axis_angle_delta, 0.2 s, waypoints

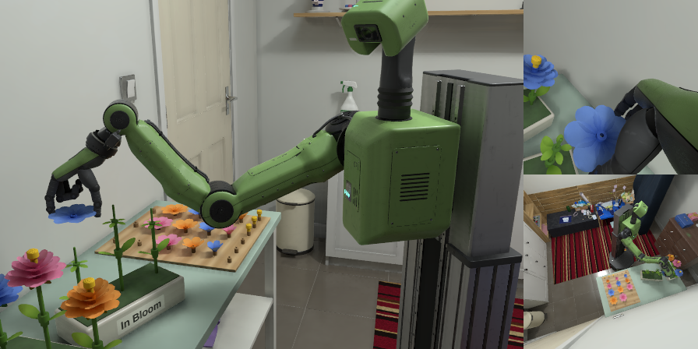R 703 -128 272, 2 9 -100, 100 -7 2, 50, tips 16 3 125, 15 91 125, 6 44 69, -10 41 61. Base. Camera 477 846 643, -17 -94 -30, -98 18 -1

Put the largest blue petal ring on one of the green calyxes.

position: -0.5 4.3 -2.0; rotation: 0.42 -0.02 0.91 4.6; gripper: 3.6; thumb: 0.0 0.5 0.0; index: 0.0 -0.3 0.0; middle: 0.0 0.0 0.0; ring: 0.0 0.0 0.1
base: 0.0 0.0 0.0
